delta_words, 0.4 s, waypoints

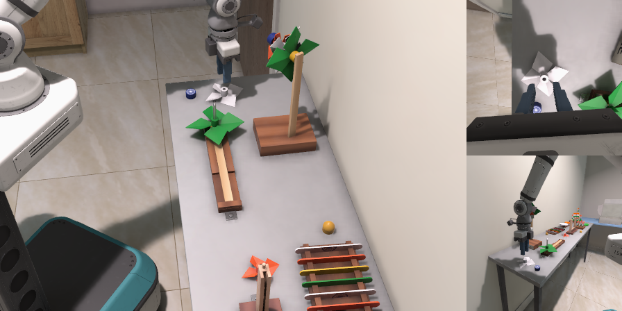R -20 965 1280, 0 100 1, 37 0 -93, 30. Base. Camera 1037, 0 70 71, 100 0 0

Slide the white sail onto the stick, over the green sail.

R down 47 B500500500
